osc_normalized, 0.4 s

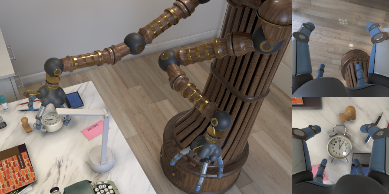R 969 -125 74, 23 0 -97, -67 -72 -16, 162, tips 0 -89 179, 92 0 179, 0 92 179, -92 0 179. L 456 406 18, 26 5 -96, 81 -56 19, 195, tips 0 110 179, 110 0 179, 0 -110 179, -110 0 179. Camera 1069 960 1183, -36 -63 -69, -89 46 6

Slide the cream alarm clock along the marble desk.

[0.019, 0.010, -0.054, 0.007, -0.018, 0.000, -0.56, 0.000, -0.007, 0.000, -0.031, 0.000, 0.000, 0.000, -0.029, 0.000, 0.029, 0.000, 0.000, 0.000, 0.000, 0.000, 0.000, 0.000, 0.000, -1.00, 0.000, 0.000, 0.000, 0.000, 0.000, 0.000, 0.000, 0.000, 0.000, 0.000, 0.000, 0.000]
